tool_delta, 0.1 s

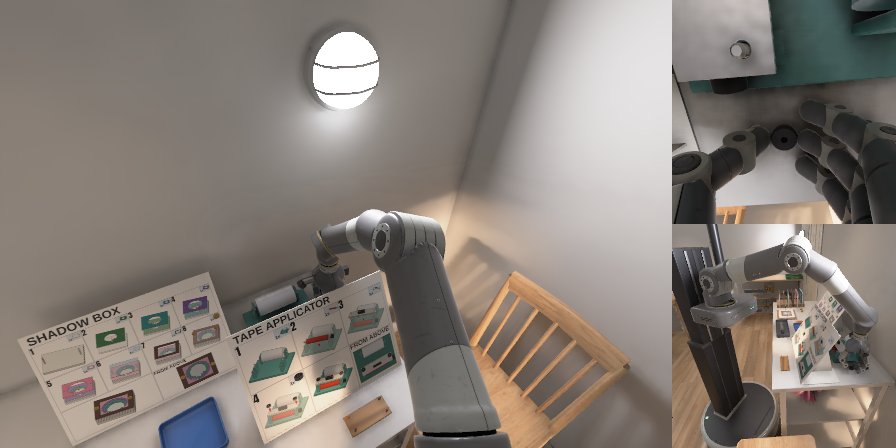R -22 912 682, 0 100 0, -36 0 93, 26, tips 0 -26 176, 30 23 178, 0 23 178, -30 23 178. Base. Camera 936, 0 64 77, 100 0 0

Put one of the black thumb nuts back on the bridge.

R500500501500500500494t500506498i500497499m500497499r500497499 B500500500
